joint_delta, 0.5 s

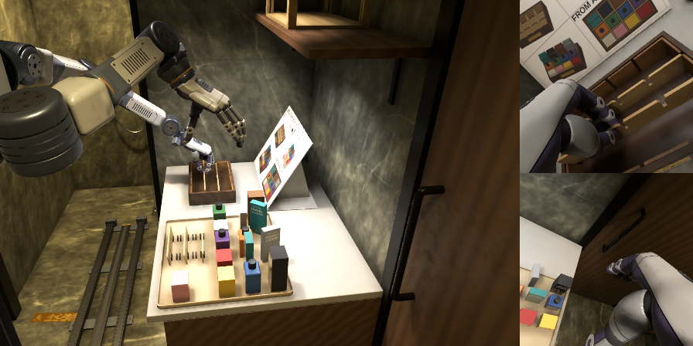R joints 92 4 -79 84 -126 93 -104, 587 91 447, 0 0 -100, 100 0 0, 96, tips 15 -12 123, 21 106 124, 4 106 125, -13 107 122, -28 104 102. L joints -6 73 -27 69 87 -14 -5, 429 646 70, 4 2 -100, -97 -23 -4, 0, tips 15 -40 124, 24 -54 126, 6 -54 125, -11 -43 56, -22 -41 52. Torso joints 905. Base. Camera 743 -685 772, -6 88 -47, 100 8 1

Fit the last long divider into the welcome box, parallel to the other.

L511476502476515497460500t501484494i498507497m499507496r500500500l500500500
